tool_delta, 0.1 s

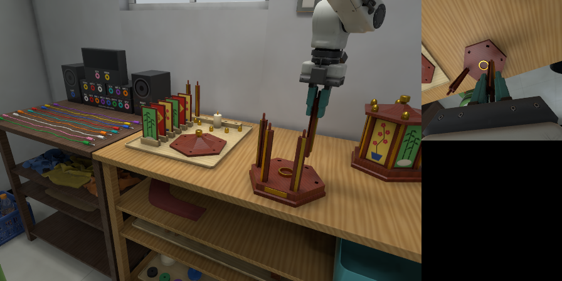R 279 189 662, 0 100 0, 80 0 -60, 18. Base. Camera 415, 1 39 92, 100 -3 0

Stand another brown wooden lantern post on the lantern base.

R485533513500500490491 B500500500
